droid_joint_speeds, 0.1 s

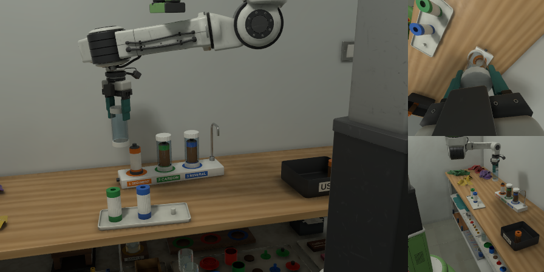R joints -61 82 93 74 -83 -85 -132, 853 204 280, 0 0 -100, 87 49 0, 58. Torso joints 589. Base. Camera -515 594 613, 85 -45 -28, -47 -88 -2

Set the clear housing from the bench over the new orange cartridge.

[0.46, -0.05, -0.11, -0.30, 0.06, -0.05, -0.99, 0.49, 0.000, 0.000, 0.000, 0.00]
